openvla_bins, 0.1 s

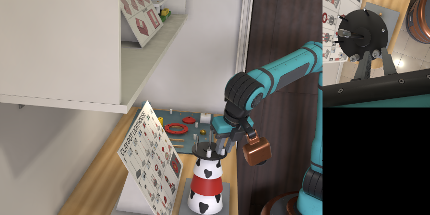R 189 125 1199, -15 75 64, 94 -10 33, 23. Camera 1557, 3 -93 -37

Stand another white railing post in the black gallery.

128 125 127 128 128 128 53
